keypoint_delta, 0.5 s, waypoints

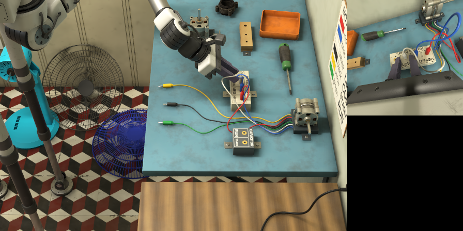R 129 1170 1204, 73 68 -2, -3 0 -100, 22. Camera 1238, -3 74 67, 100 4 0

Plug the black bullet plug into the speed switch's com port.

R479435483384570503383570503
